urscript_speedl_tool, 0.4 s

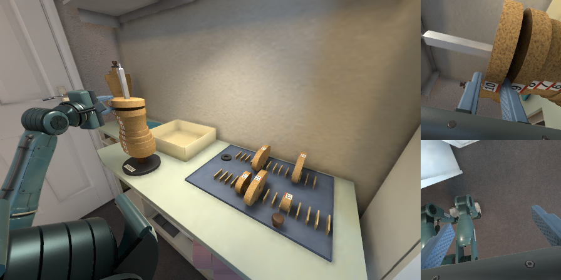R 448 207 -131, 0 100 0, 74 0 -67, 110. L -359 122 553, 14 1 99, 0 100 -1, 26. Base. Head 42 26. Camera 429, 0 44 90, 100 0 0

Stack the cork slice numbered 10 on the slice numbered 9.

speedl(in_tool([0.000, 0.000, 0.000, 0.00, 0.00, 0.00]), a=5) # right
rq_move(0) # right
speedl(in_tool([0.050, -0.004, -0.109, -0.09, 0.00, -0.10]), a=5) # left
rq_move(194) # left
set_base([0.000, 0.000, 0.000])
set_head([0.00, 0.00])
